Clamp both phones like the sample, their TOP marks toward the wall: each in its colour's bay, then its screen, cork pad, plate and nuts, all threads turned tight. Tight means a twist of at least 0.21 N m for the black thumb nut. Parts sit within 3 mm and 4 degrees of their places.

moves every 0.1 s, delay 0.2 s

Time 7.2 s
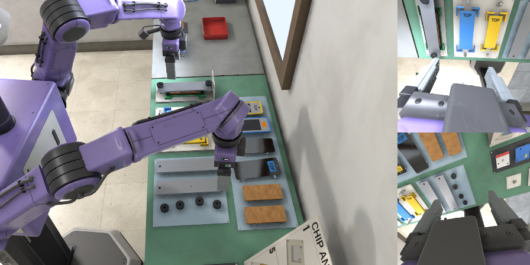C549 R515698391500600500491500400094e440643353 L479703501500600500491500400094e422620445

hold
B505500503
B517500512
B533501523
L504502501 B547501534
R506504502 B556502539
B559502540
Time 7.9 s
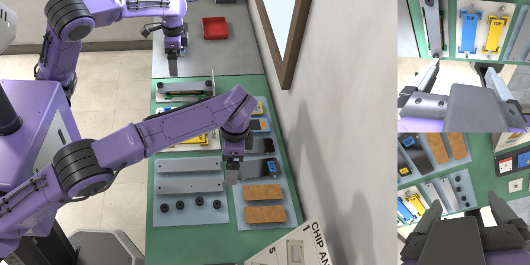C549 R526697398501600500497500400094e454643357 L483703506501600500497500400094e431620447

B554502538
B544501530
B529501520
hold
R497498498 L497498498
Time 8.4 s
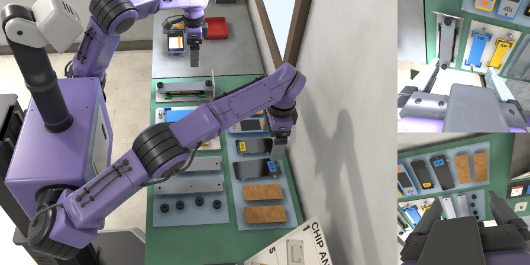C549 R552699416499600499509499400094e483643366 L497704518500600500508500400094e450620453

hold
hold
hold
hold
R501500500
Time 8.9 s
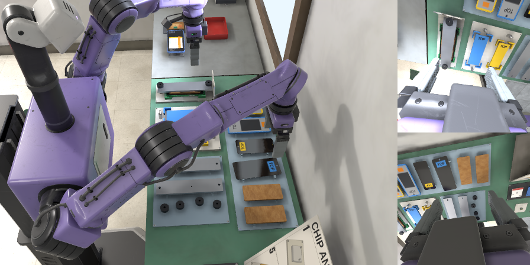C549 R551698416500600500509500400094e483643366 L496703518500600500509500400094e450620453

hold
hold
hold
hold
R500501499 L502501500500500500480
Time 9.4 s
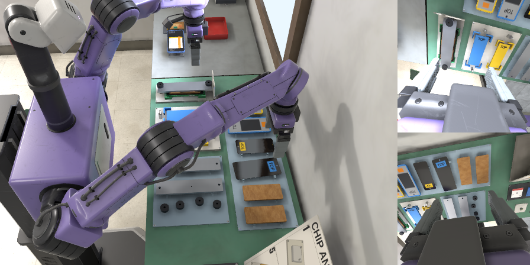C549 R551698416500600500509500400094e483643366 L496703518500600500509500400094e450620453

R495503493 L505505499
R488506484 L512512497
R478511470 L524523494
R470517456 L535534491
R462521446500501500500 L544543489500501500500
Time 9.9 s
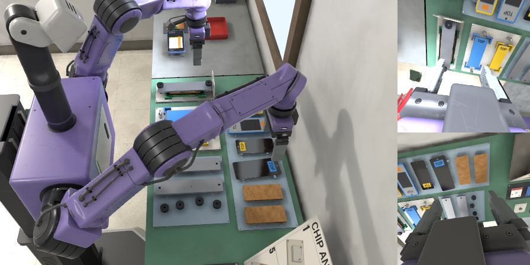C549 R548700411500600500509500400094e481638361 L500707517500600500509500400074e453622455

R458523441 L549548487e533522518
R456523439 L552550487
R455524438500501501500e470479449 L553550487500501499500
R455524439e470484450 L552551488
R456525439e469489453 L551552488
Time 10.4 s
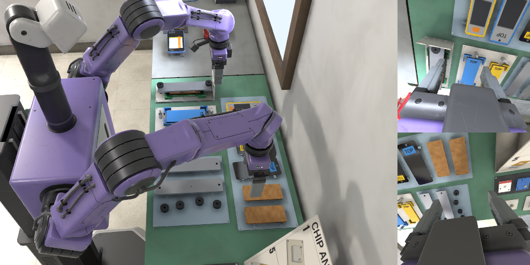C549 R531710387501600500508500400094e468623340 L520727513499600500507500400074e468632461

R458524441500501501500e468493458 L545552489
R460522445e470496462 L536551491
R468517457e476498470 L522542495
R477512469 L510532498
R488506483 L503518499
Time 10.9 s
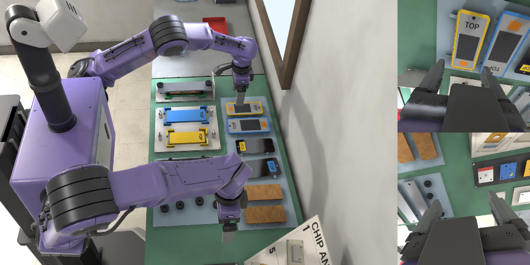C549 R513720362500600501507501400094e454620321 L538749508499600500507500400074e481649466

R495502492 L501508500
hold
hold
hold
R500500500 L505508500
L509515500500501500500
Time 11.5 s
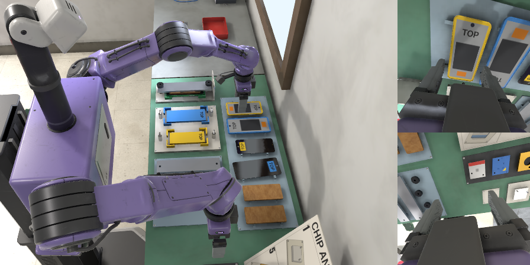C549 R510721358500600500507500400094e452620319 L539753508500600500507500400074e483652467

L509521500
L507519501
L503513500
hold
hold
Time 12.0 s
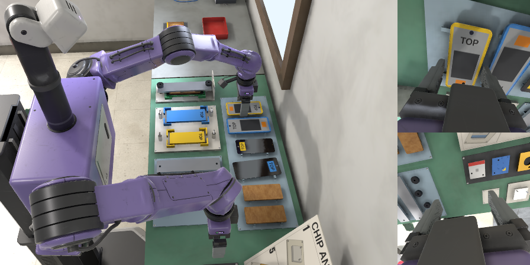C549 R510721358500600500507500400094e452620319 L542760509500600500506500400074e485658469

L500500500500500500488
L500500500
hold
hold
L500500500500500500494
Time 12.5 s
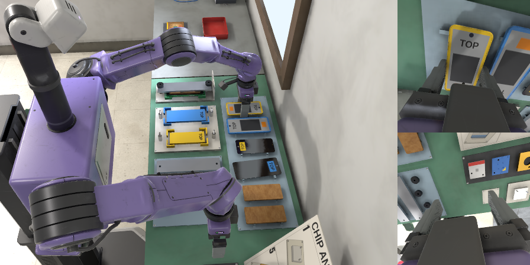C549 R510721358500600500507500400094e452620319 L542760508500600500506500400067e485658469

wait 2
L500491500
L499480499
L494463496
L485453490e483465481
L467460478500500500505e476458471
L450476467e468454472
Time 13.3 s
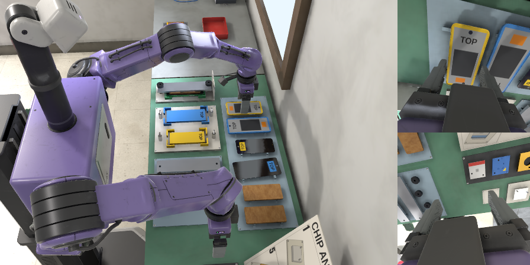C549 R510721358500600500507500400094e452620319 L541750507500600500506500400067e482651466

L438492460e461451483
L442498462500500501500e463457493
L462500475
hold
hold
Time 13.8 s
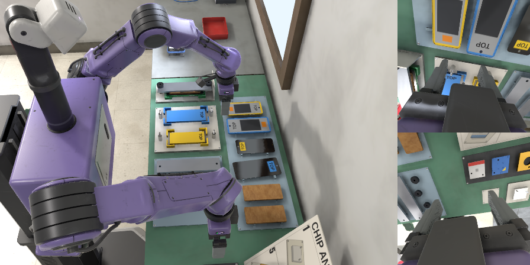C549 R510721358500600500507500400094e452620319 L519744493501600500506500400062e468632458

hold
L507500505500500500516
L515499512499500500500
L530500522497499502500
L542502531494498504500
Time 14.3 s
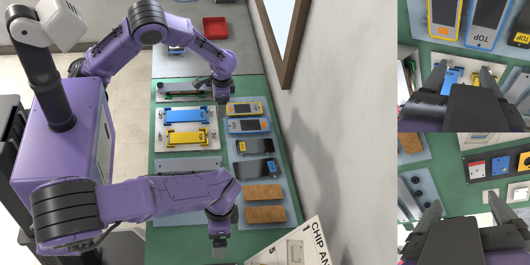C549 R510721358500600500507500400094e452620319 L520744494500600500506500400078e469633459

L549509536494498505500
L546516535495498504500
L531522525497499502500
L515523513
L504516503
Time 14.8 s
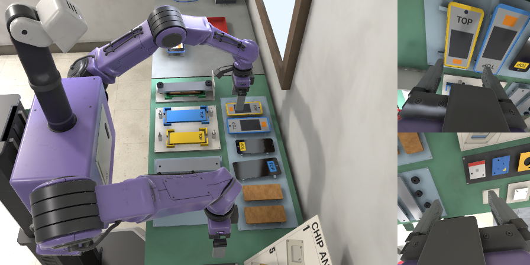C549 R510721358500600500507500400094e452620319 L538749507494600492509493401078e480649475

hold
L500501499
hold
hold
L506503500503501498500
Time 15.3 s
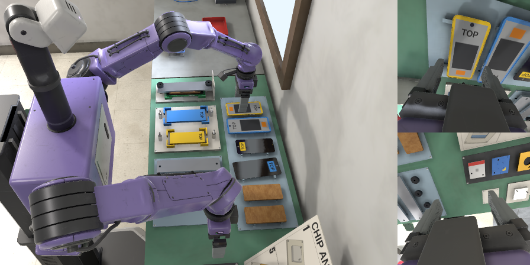C549 R510721358500600500507500400094e452620319 L539753508495600492509492401078e482652477

L511506500506502496500
L513513500507502495500
L511518500506501496500
L506519500e507513494
L503515500e505511496
L500509500
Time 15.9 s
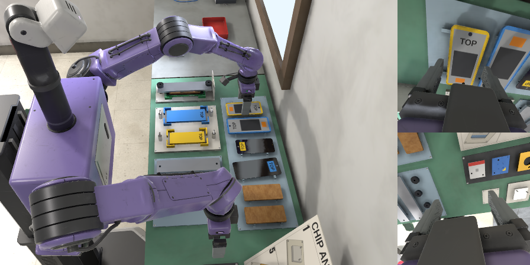C549 R510721358500600500507500400094e452620319 L543757508499600500507500400078e484656474

hold
hold
L500500500500500500482
hold
hold
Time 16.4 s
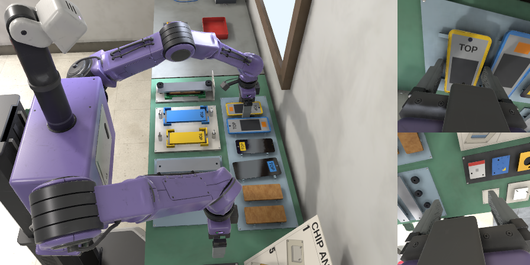C549 R510721358500600500507500400094e452620319 L544761508500600500507500400078e484657473

hold
hold
L500500500500500500491
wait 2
L500491500
L499480499
L493463496
L484454490
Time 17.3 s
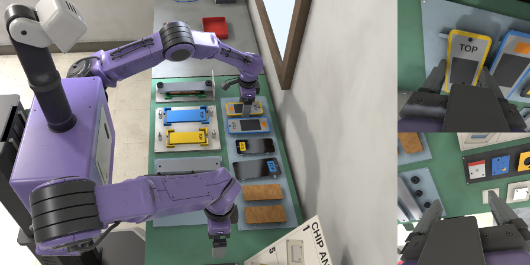C549 R510721358500600500507500400094e452620319 L544758508500600500507500400067e484656473

L467460478
L450475467e470455468
L438490459e467458464
L434497457499501501500
L433500457e462464478
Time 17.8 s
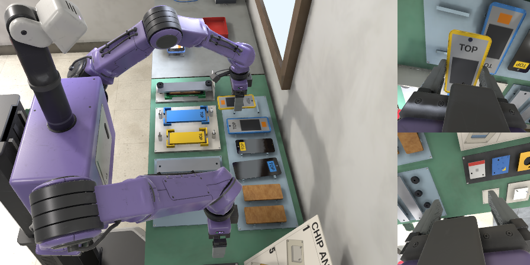C549 R510721358500600500507500400094e452620319 L529745498501600500507500400067e473637463

L433501457e460467482
L433500457e458469488
L434503458e460474489
L443514463e475485495
L456527471500501501500
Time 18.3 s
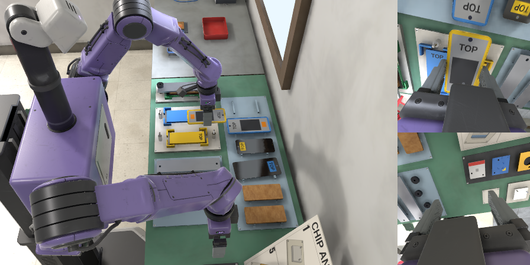C549 R510721358500600500507500400094e452620319 L501745479501600500506500400067e456623455

L474532483
L488528493
L497517499
hold
hold
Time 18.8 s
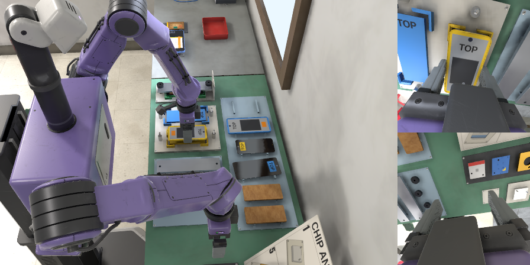C549 R510721358500600500507500400094e452620319 L489756472499600500505500400067e458624456

hold
hold
L500504500
L500507500
L500509499
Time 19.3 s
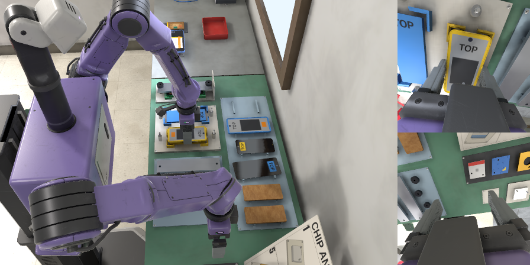C549 R510721358500600500507500400094e452620319 L489756472500600500505500400067e458625457

L500507499500500499500
L500504500
hold
hold
hold
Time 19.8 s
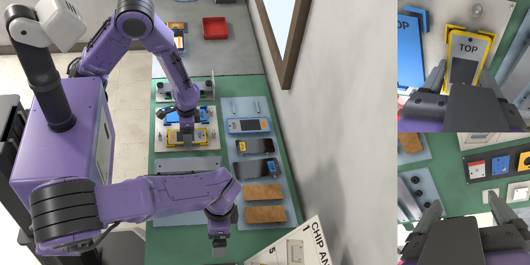C549 R510721358500600500507500400094e452620319 L489759472500600500506500400067e461626458

L500501500500500500510
L500501500500500500507
L500499500
L500491500
L501481500
L509467502
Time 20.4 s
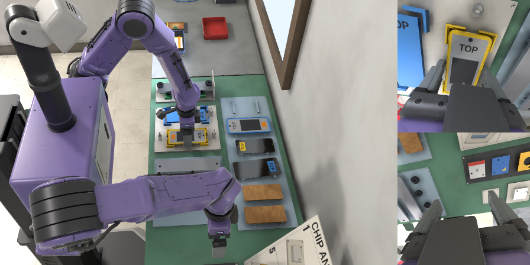C549 R510721358500600500507500400094e452620319 L489759472500600500506500400074e460626457

L521458505
L541465510e493496496
L559480515e516509507
L571494519e535520514
L576500521500500500510e540527514
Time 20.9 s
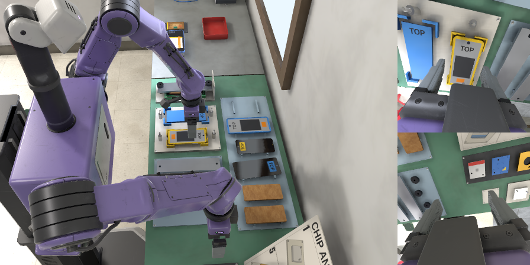C549 R510721358500600500507500400094e452620319 L498745474500600500506500400074e455623455

L576501521e540531514
L574502519e539536515
L568507518e538540516
L559515515
L539523510
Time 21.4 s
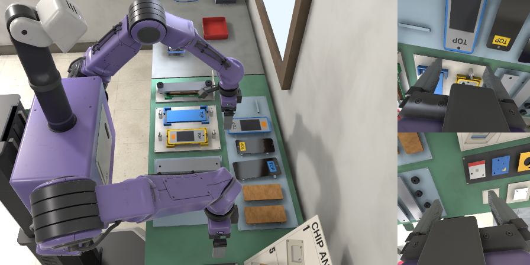C549 R510721358500600500507500400094e452620319 L530745482499600500505500400084e472637461

L520525505
L505518501
hold
hold
hold
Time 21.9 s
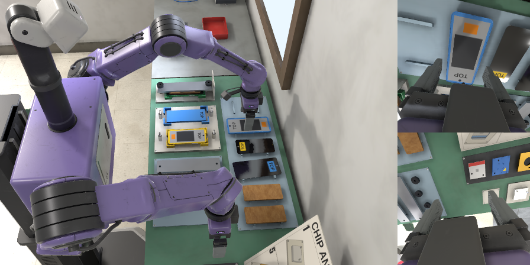C549 R510721358500600500507500400094e452620319 L543753486500600500505500400084e480647465

hold
L505508501
L509516501
L510521501
L508519500
